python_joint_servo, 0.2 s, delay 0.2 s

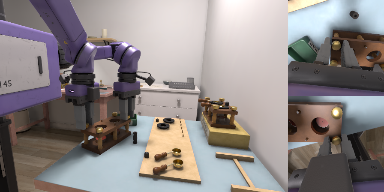R joints 138 5 59 123 -38 -58 117, 300 20 81, 0 0 -100, -19 -98 0, 27. L joints 103 46 77 122 -54 -99 -103, 408 125 80, 0 0 -100, -45 -89 0, 27. Torso joints 672. Base. Camera 535 -414 263, -12 97 -20, 99 13 2
right.servo_j([2.401, 0.093, 1.028, 2.149, -0.656, -1.017, 2.041])
right.gripper.move(0.027)
left.servo_j([1.801, 0.809, 1.339, 2.121, -0.940, -1.722, -1.798])
left.gripper.move(0.027)
torso.move(0.672)
base.move(0.000, 0.000, 0.000)

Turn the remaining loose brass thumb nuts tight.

right.servo_j([2.163, 0.209, 1.169, 2.147, -0.822, -1.261, 1.242])
left.servo_j([1.952, 0.779, 1.182, 2.120, -0.921, -1.586, -0.854])
